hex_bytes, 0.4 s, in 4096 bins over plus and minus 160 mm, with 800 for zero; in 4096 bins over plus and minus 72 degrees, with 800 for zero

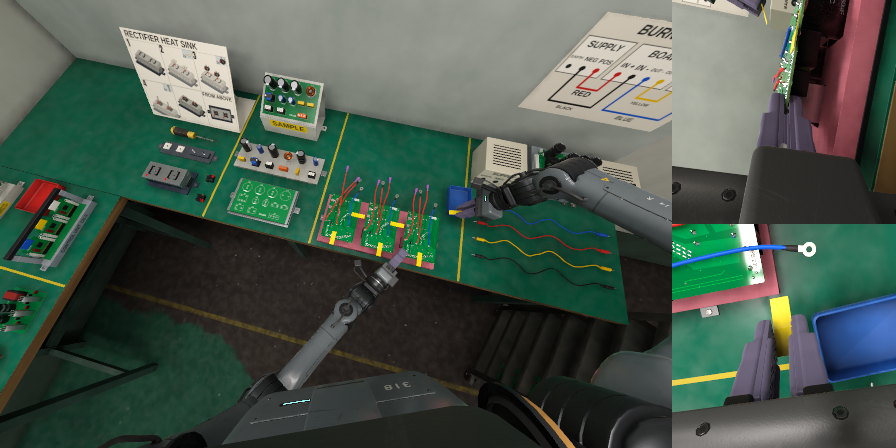R 423 703 276, -31 95 8, 25 0 97, 14. L 227 760 145, 70 0 72, 0 100 0, 2. Base. Camera 816, 0 95 31, 100 0 0

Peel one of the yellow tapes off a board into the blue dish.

5CFB7190D7FF731801FFF800800800800800800FFF800800800
